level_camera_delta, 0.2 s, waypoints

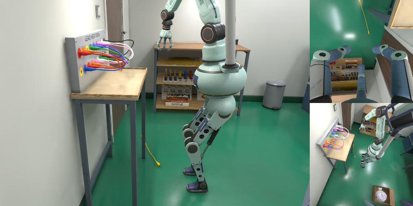R 78 264 1846, -5 98 17, -85 -14 51, 56, tips 0 -36 146, 31 18 146, -31 18 146. Base. Camera 1245, 1 36 93, 100 -1 0

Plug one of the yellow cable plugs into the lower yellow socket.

R549605502483454479499t500500500i500500500m500500500 B500500500
